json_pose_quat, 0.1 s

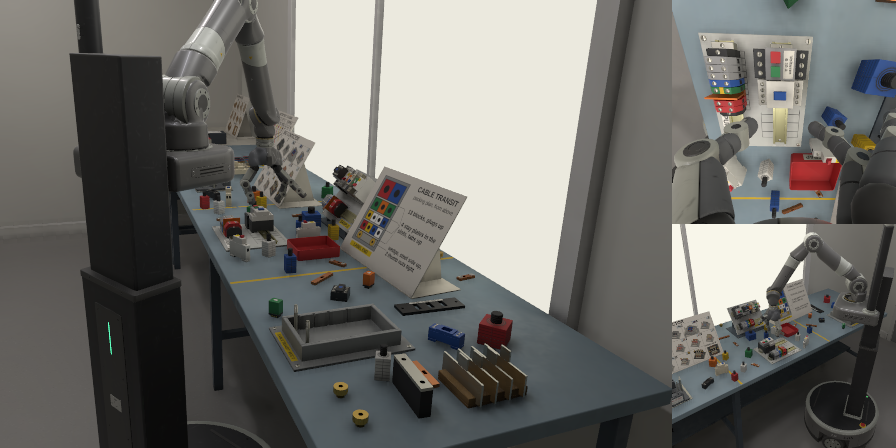R 546 208 134, 1 -1 -100, 86 -52 1, 69, tips 0 -48 176, 30 124 157, 0 44 178, -30 123 158. Base. Camera -770 -1126 608, 75 59 -29, 62 -78 3
{"arm": {"position": [0.546, 0.208, 0.134], "rotation": [0.005, 0.871, 0.491, 0.000], "gripper": 0.069, "thumb": [0.000, -0.048, 0.176], "index": [0.030, 0.124, 0.157], "middle": [0.000, 0.044, 0.178], "ring": [-0.030, 0.123, 0.158]}, "base": [0.000, 0.000, 0.000]}

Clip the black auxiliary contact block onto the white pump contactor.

{"arm": {"position": [0.529, 0.152, 0.134], "rotation": [0.005, 0.882, 0.472, 0.000], "gripper": 0.062, "thumb": [0.000, -0.043, 0.175], "index": [0.030, 0.124, 0.158], "middle": [0.000, 0.037, 0.177], "ring": [-0.030, 0.125, 0.156]}}
